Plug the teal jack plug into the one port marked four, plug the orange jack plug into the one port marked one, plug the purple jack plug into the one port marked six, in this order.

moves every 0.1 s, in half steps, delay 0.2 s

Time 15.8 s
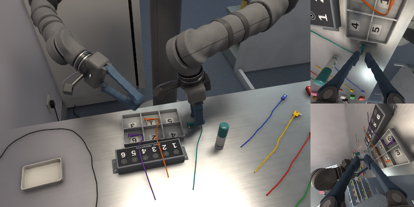C547 R487630373579538452466592518015e397605478 L530654380519598503482500598017e583583429

L500518500
L500512500
hold
hold
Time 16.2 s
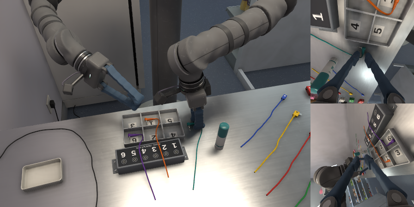C547 R487630373579538452466592518015e397605478 L530658380518598504482499598017e583585429

L500498500
L500488500
L500482500500502500500
L498480498500504500500
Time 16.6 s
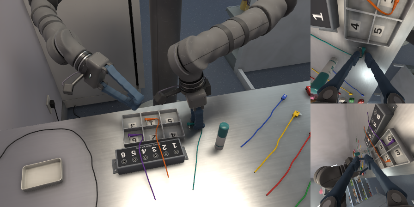C547 R487630373579538452466592518015e397605478 L530658380518598504482499598017e583585429

L498494500
L498508500
L500518500
L500522500
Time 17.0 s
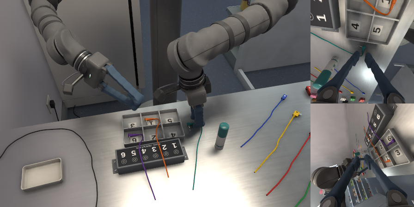C547 R487630373579538452466592518015e397605478 L530656380518598504483500599017e583583429

hold
L500510500
L500508500
hold
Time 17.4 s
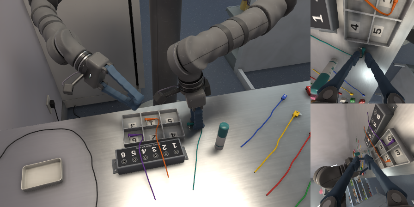C547 R488629374579538452466592518015e397605478 L530658380518598504483500599017e583585429

hold
L500508500500500500492
L500508500500500500492
L500508500500500500492
hold
L500506500500500498492
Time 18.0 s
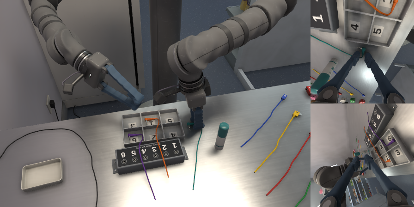C547 R487629374579538452466592518015e397605478 L530658380518598503483500599009e583585429

hold
hold
L500506500500500500500
hold
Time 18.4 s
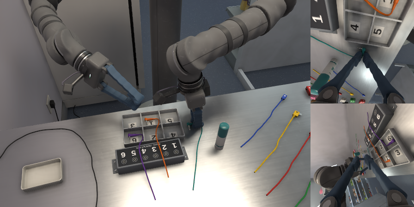C547 R487630373579538452466592518015e397605478 L530658380519598503483500599005e583585429

hold
L500498500
L500490500500502500500
L496472490500508504500
R502500500 L492454478500516510500
R518498502 L482438458500528520500
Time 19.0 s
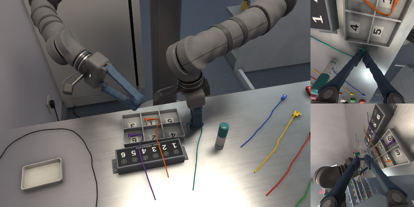C547 R487630373579538452466592518015e397605478 L530658380519598503484500599005e583584429

R538498504 L476428440498540530500
R574494504 L470424432498546534500
R600496502 L470426430496546536500
R610504494 L474440442498540530500e488486496
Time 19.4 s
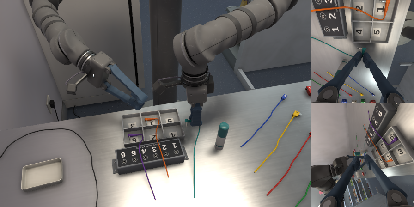C547 R491629374579538452466592518015e398605478 L527648373508600501501499600005e583580429

R598512484 L482456458498530522500
R572518480 L490474476498518512500
R548516480 L494486488498508506500
hold
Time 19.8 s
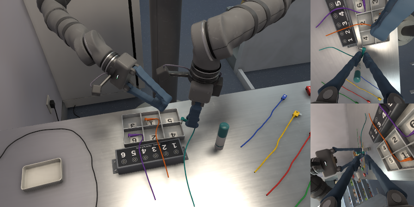C547 R508630372579538453466592518015e407605472 L523638364492600501522501598005e581577428

R512506494
hold
hold
hold
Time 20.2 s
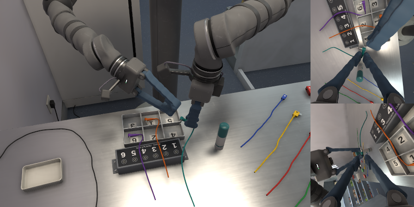C547 R512632370579538453466592518015e413606470 L522637363490599500524502597005e581576428

hold
R508506494494492500500
R516512488490484498500
R524516484490482498500
R526512486492484496500
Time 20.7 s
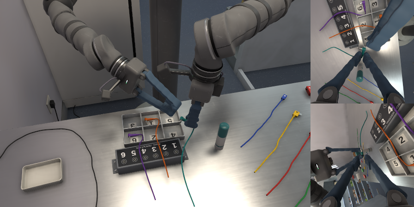C547 R513632370580538453466593517015e413606469 L522637363490599500524502597005e581576428

R524508488
R520508492496496498500
R514506494
hold
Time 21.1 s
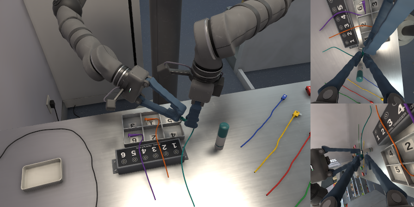C547 R516634367584534459466594509015e422609468 L522637363490600500524502597005e581576428

hold
hold
hold
R498500500500500500485
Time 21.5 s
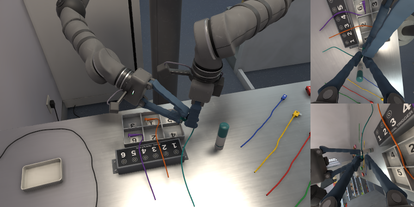C547 R518635367585534459467594508015e424609467 L522637363490599500524502597005e581576428

hold
hold
R500500500
hold
hold
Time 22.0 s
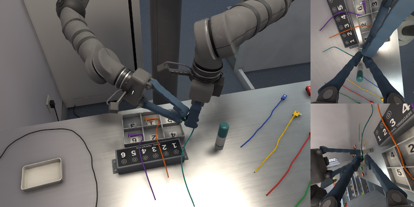C547 R518635367585534459467594508010e424609467 L522637363490599500524502597005e581576428

hold
hold
hold
L500500500500500500514
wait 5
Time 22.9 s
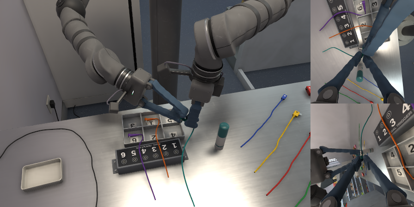C547 R518635367585534459467594508007e424609467 L522637363490599500524502597005e581576428

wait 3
R496500502 L504494500
R492500504 L506486498
R484498508 L512474496500496504500
R480496506502502498500 L518464496500492510500
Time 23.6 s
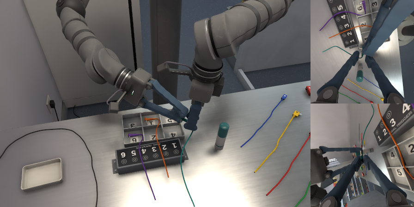C547 R518635367585534459467594508007e424609467 L522637363490599500524502597020e581576428

R470496490506508492500 L524460494502478524500
R462496466514516482500 L528460494502466538500
R450494428524526466500 L528464492502458548500
R442492398532536452500 L528468490502456550500
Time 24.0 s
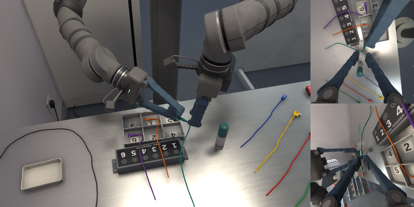C547 R515634367584533458468594510007e421610468 L525632362485599500520503598020e585575428

R438494386536542446500 L522474492502464544500
R442498390536546444500 L516482494502472532500
R454502414538550442500 L510488496500484520500
R466506438540552440500
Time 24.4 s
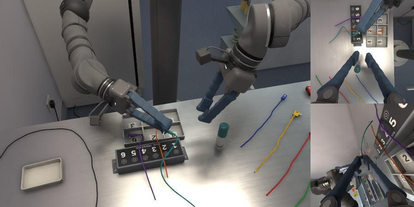C547 R506633353583521448493596528007e428611467 L529626361460592495495503600020e599581434

R476508462542552438500
R482508474542552436500 L500500500
R484508482542552436500
R486508486542552434500
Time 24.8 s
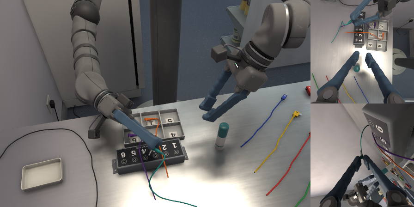C547 R499633342571509430534583545007e436615468 L530625360453588492488503599020e603584436

R488508488542552434500
R488506490542552436500
R488510490542550436500e484474484
R484518490542548438500
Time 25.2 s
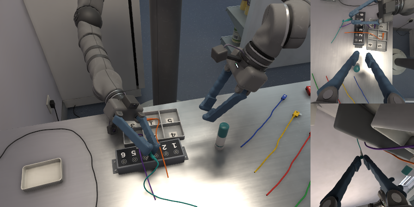C547 R497635339551505414573552546007e435622473 L530625360453588492488503599020e603584436

R486530492536542448500
R492534494530532462500
R494540496518520478500
R496540498510510488500
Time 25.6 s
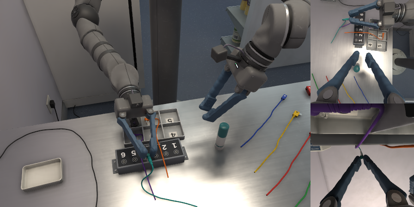C547 R495637337529511405595512530007e434619471 L530625360453588492488503599020e603584436

R490532498
R484518496
R474508494
R470502492
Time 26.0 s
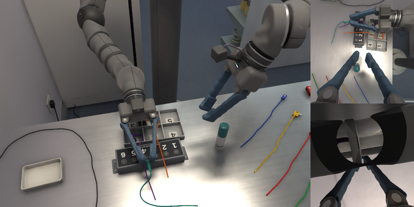C547 R494643337522516404598500522007e439621471 L530625360453588492488503599020e603584436

R470500492
R478498494
R488490498
R500480502
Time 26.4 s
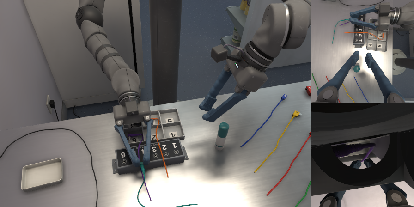C547 R489644335522516404598500522007e436620471 L530625360453588492488503599020e603584436

R512472514
R518470526
R520480538
R518494542
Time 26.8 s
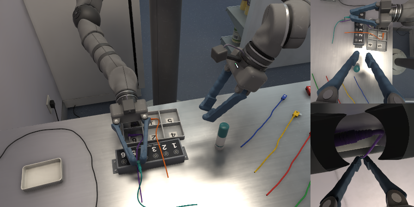C547 R489641336522516404598500522007e433620471 L530625360453588492488503599020e603584436

R514508532
R506514518
R504510506
hold
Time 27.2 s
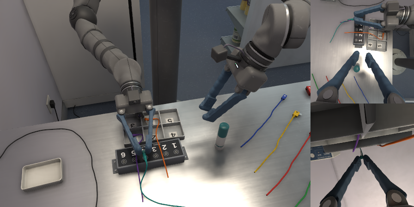C547 R491639342522516404598500522007e431622473 L530625360453588492488503599020e603584436

hold
hold
R500504500
R500504498
R500506498
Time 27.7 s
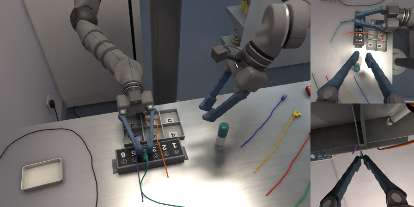C547 R492641343522516404598500522007e431623474 L530625360453588492488503599020e603584436

R500506498
R500508498
R498510500
R498510500
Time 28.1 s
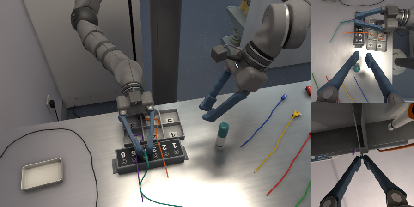C547 R492641342522516404598500522007e431623474 L530625360453588492488503599020e603584436

R498510500
R500512500
R500516500
hold
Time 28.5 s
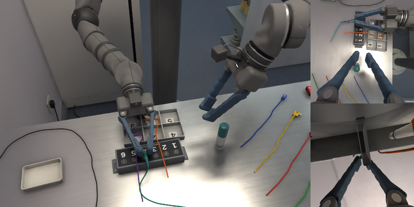C547 R492642342522516404598500522007e432623475 L530625360453588492488503599020e603584436

hold
hold
R500510500500500500500
R500514500
R500518500
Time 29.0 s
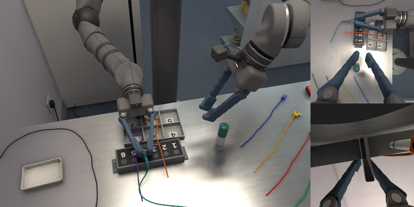C547 R492643342522516404598500522007e433624475 L530625360453588492488503599020e603584436

R498522500
R498528500
R498532500
R500530500
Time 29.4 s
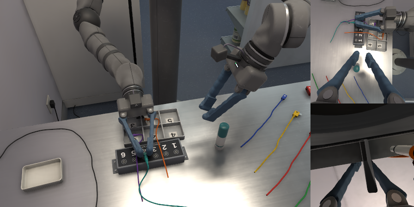C547 R492643343522514403598500522007e433625475 L530625361453588492488503599020e603584436

R500530500
hold
hold
hold
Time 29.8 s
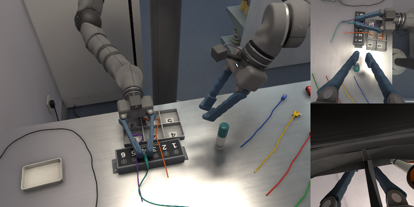C547 R492645343522514403598500522007e434626476 L530625361453588492488503599020e603584436

hold
R500514498
R500510498
R500504498
R500500498
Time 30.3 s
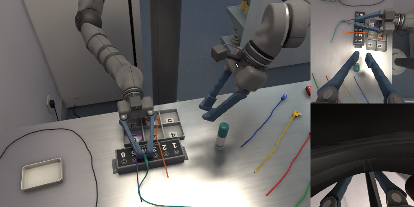C547 R492646343522514403598500522007e434626476 L530625361453588492488503599020e603584436

R500498498
hold
hold
hold
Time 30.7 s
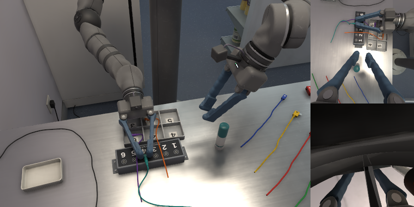C547 R492646343522515404598500522007e434625476 L530625360453588492488503599020e603584436

R500498498500500500510
R500498498500500500507
hold
hold
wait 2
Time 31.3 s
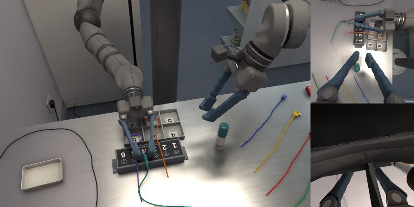C547 R492645342522516404598500522014e433625475 L530625360453588492488503599020e603584436

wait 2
R500494504 L486504512500498500493
R498484510 L470510526500498502500
R494466522 L444518546502496506500
R490450534500500502500 L424524562502496508500
R490440550494494510500 L404530580502494510500e502556516
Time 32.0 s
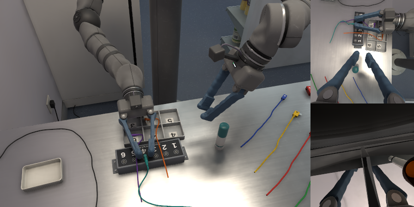C547 R492645343522516404598500522014e433625476 L528626362453588492487502599020e603585436

R492440564488484520500 L394532588500494512500e496564518
R494452576478470534500 L396540582502494512500
R498468582468460546500 L404550568502494510500
R500482588462450554500 L424562546
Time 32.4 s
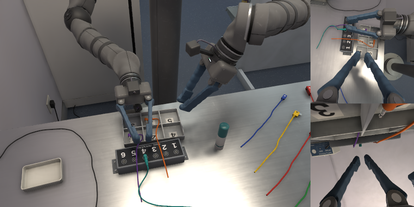C547 R491636350524514404597505525014e422624478 L514630374449586491484501599013e604593439

R504490590458446558500 L442568524
R502494594458442562500 L464562508
R504498596456440566500 L476550502500500502500
R502498596456442566500 L488530500
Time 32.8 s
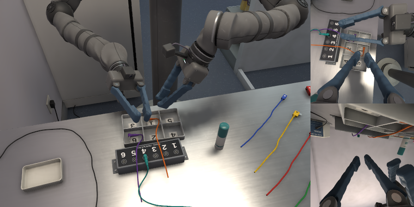C547 R490631364543506410583537542014e405620483 L501639383446584490481500598013e600602440

R502498594456442564500
R502500594458442564500
R500498592458444564500
R498498592458444564500e450448512
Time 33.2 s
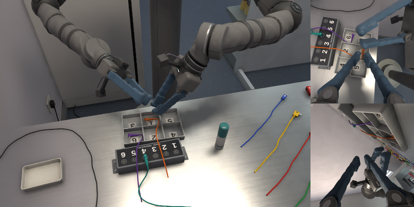C547 R491630379567507426547573550014e392614489 L498646383445583490481499598013e598605441

R498500592458444562500e454438504
R498500590460444562500e460430498
R498500584462446558500e466426494
R496502568468456548500e476436492
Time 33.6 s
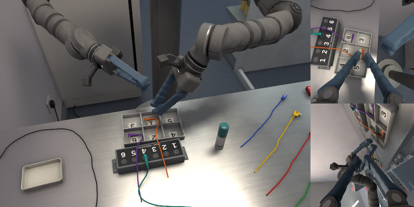C547 R491630394582519446503593537014e383607492 L498646383445583490481500598013e598605441

R496502552478468536500e484450492
R498502530488480522500
R498500514494490512500
hold
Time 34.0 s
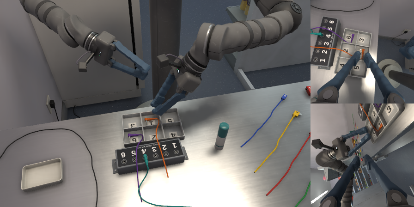C547 R491630406586535463469594516014e379596491 L498646383445583490482500598013e598605441

hold
hold
hold
L492510498500500502500
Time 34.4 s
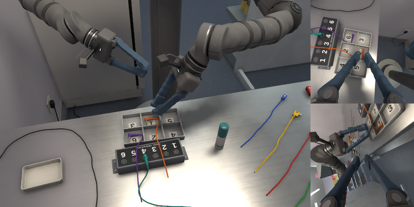C547 R491630408586538466463592512014e378594491 L498646383445583490481500598013e598605441

L484522498498502504500
L476534498498504506500
L472540498498504506500
L474538496
L478532496498502504500
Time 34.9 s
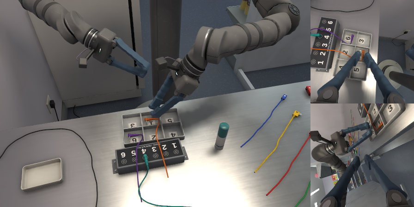C547 R491630408586538466463592512014e378594491 L496648383444582490483500598013e597607441

L482524496
L490518496
L494510492500500500500
L498504490
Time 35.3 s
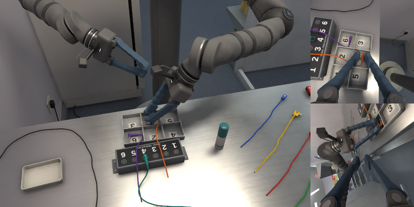C547 R491630408586538466463592512014e378594491 L492654382442581490484500599013e594610442

hold
L500502498
L500502504
L498504508
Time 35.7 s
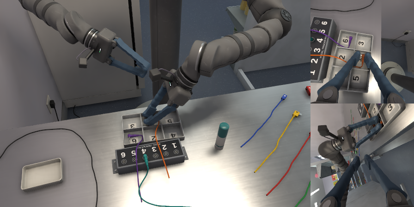C547 R491630408586538466463592512014e378594491 L491655381442581491484500599013e592610441

L498506506
L498508504
L500508502
hold
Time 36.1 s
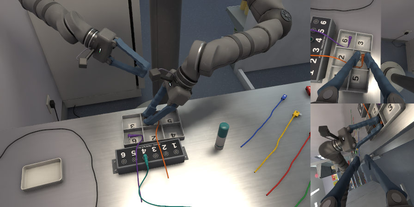C547 R491630408586538466463592512014e378594491 L491656382442581490484500599013e593611442

hold
L500506502500500500494
L500506502500500500494
L500506502500500500494
L500506500500500500492
hold
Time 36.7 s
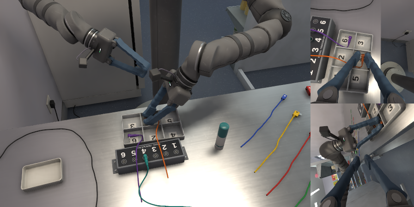C547 R491630408586538466463592512014e378594491 L491656382442581490484500599008e593611442

hold
hold
hold
hold
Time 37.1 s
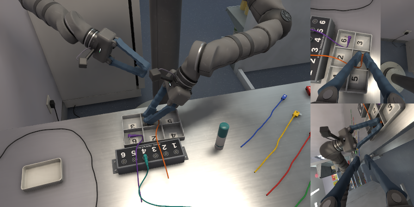C547 R491630408586538466463592512014e378594491 L491656382441580490484501599005e593611442

hold
L500496500
L500486500
L502470500
L506452500
L518436500
L532426500e528470496
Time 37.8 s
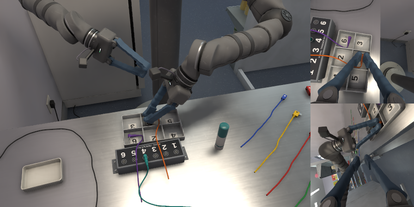C547 R491630408586538466463592512014e378594491 L491654382442581490484501599005e593610442

L552428500500502500500
L572444502500506500500
L602468500500512500500
L624492502502516500500
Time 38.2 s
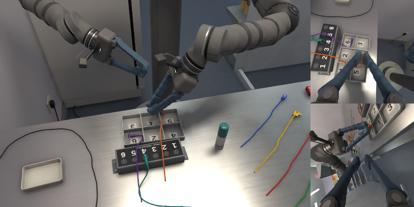C547 R491630408586538466463592512014e378594491 L496643382442581490484501599005e597606441

L626514502502516500500
L610534502502514500500
L574558502
L540576502
